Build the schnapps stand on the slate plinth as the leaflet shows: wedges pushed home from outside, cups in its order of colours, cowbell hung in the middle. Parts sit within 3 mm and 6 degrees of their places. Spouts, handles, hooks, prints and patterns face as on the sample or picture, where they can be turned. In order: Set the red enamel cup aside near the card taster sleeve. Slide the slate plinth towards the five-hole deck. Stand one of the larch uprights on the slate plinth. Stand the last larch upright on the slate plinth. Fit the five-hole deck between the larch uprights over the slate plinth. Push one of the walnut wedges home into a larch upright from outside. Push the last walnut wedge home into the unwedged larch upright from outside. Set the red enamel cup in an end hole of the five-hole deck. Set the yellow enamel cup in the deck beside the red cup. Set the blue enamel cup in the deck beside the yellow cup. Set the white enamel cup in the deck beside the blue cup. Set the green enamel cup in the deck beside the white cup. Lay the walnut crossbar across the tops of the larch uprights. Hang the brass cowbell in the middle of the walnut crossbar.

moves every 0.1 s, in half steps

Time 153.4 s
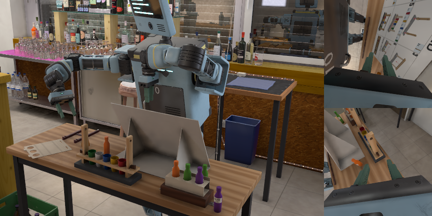C518 R393644662544571445422500437051e376598769 L487627675501600500452500412027e532563613

B480532499
B479533500
B480533500
B481531499
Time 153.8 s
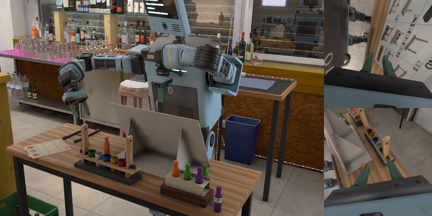C518 R408643663544571445422500438051e393598769 L502627675500600500452500412027e549563613

B483527499
B486522500
B490516500
B494510500
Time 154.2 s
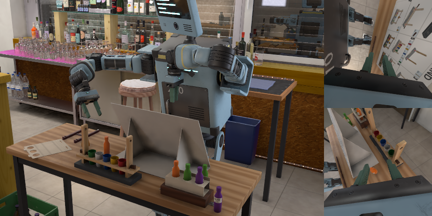C518 R423643663544571445422500438051e405598770 L517627676500600500452500412027e561563614

L496500500500500500500
hold
hold
hold
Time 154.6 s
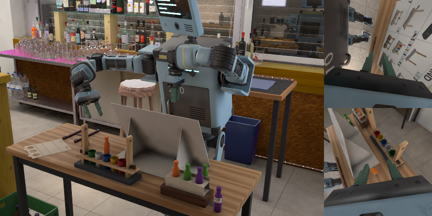C518 R423644663544571445422500438051e406598770 L517627676500600500452500412027e562563614

hold
L500516496
L494536493
L489568489
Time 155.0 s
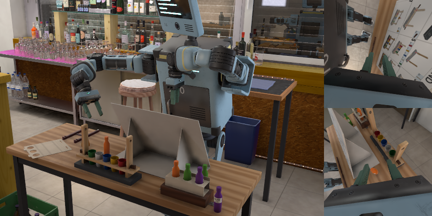C518 R423643663544571445422500438051e406598770 L517631675500600500452500412027e561565613

L489596489
L493618495
L499626504
L508626514e464570505
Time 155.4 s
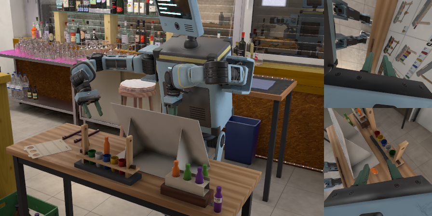C518 R423644663544571445422500438051e406598770 L515655674501600499452500412027e555579612

L513624522
L516614526
L516604524
L512576513
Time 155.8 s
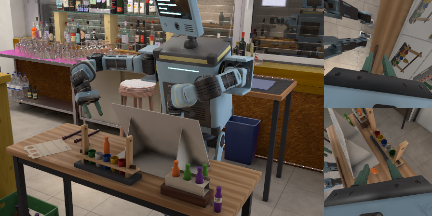C518 R423643663544571445422500438051e406598770 L519681679501600499452499413027e548596614

L504546506
L501524503
hold
hold
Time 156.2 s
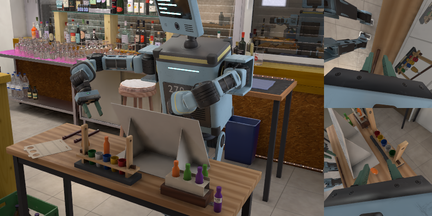C518 R423643663544571445422500438051e406598770 L520688679500600499452499413027e547601615

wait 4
L498498499
hold
hold
hold
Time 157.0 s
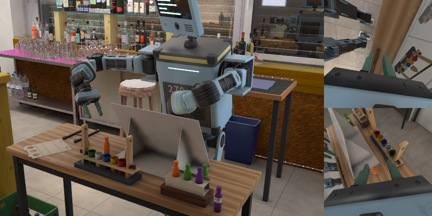C518 R423644663544571445422500438051e406598770 L519688679500600499452499413027e547601615

L500510500500502500500
L500520500500504500500
L500532500500504500500e496516505
L498540499500504500500e495520507
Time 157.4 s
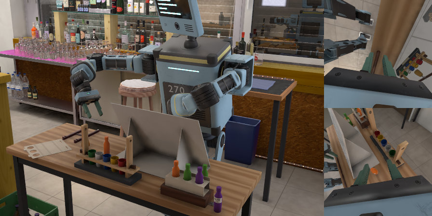C518 R423643663544571445422500438051e406598770 L519693679500600499449499414027e546603616

L497536501e496520505
L500524500
L500512500
hold
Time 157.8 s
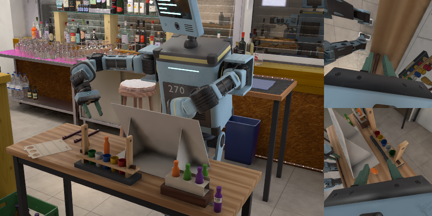C518 R423643663544571445422500438051e406598770 L519697679500600499449499414027e546607617

hold
L500500500502500501473
hold
hold
hold
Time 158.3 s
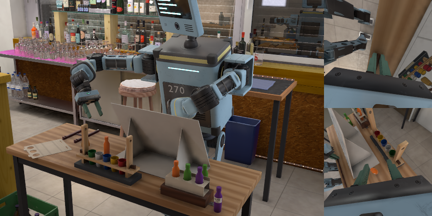C518 R423644663544571445422500438051e406598770 L519697679500600500449500414010e546607616

hold
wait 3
R505492493502502501500 L501488498
R510486485504504501460 L503472493
R509482471514514508460 L508448475
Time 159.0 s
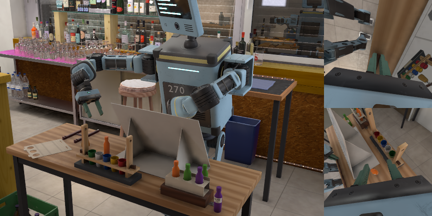C518 R424642662543572445421500439051e406598769 L519695678500600499449499414010e547605616

R504484463525524514460 L515430456500500500500
R496486455526530517464 L519418441e557420464
R488496454524530516500 L521414435e570414465
R486504464515522510500 L520410433
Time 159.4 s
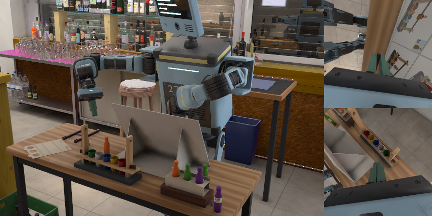C518 R424640653524585453410501456000e404595755 L523677667500600500449499414010e559588608

R490510477507510505500 L521410431498500499500
R495508490 L521412429
L523412430
L521412429e602446497
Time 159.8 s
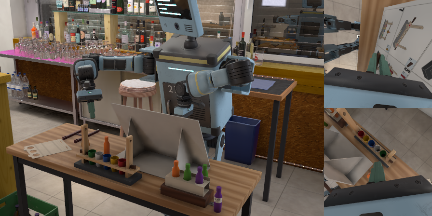C518 R422641650520587454408500460000e403595751 L528657651500600499449499414010e581574604

L520414426e594452507
L521412424
L520412426500502500500
L519410424
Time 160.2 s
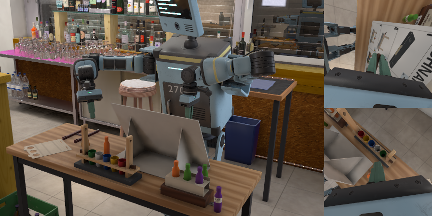C518 R422641650520587454408500460000e403595751 L533637635499600500448499414010e602565605

L520412422
L518414421499500497500e550482515
L519418419e537482515
R498500499 L517426412e527488513
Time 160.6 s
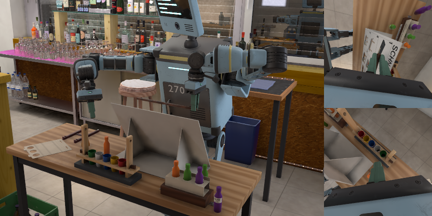C518 R422641650520587454408500460000e403595751 L537618618500600500448500415010e614562609

L518442406e521498506
L514462398e511506500
L511486397499502502500e502510494
L507522395
